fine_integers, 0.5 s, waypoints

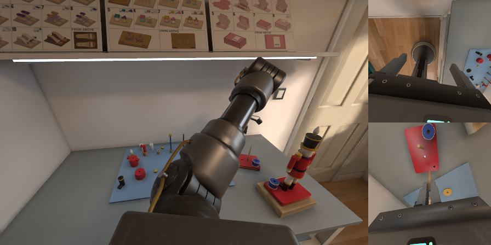R -188 -780 175, 0 0 -100, 8 100 0, 7. L 456 -24 504, 0 0 -100, 0 -100 0, 110. Base. Head -85 28. Camera 58 -91 635, 8 -88 -47, -100 -9 0
-18757,-77979,17516,-1256,-31383,-21,660,45604,-2381,50369,-31414,-18,19,11000,0,0,0,-14835,4850

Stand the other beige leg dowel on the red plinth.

-23415,-78487,15157,-2320,-31263,-38,0,45638,-2364,50357,-31411,-19,11,11000,58,1,-2,-14828,4850
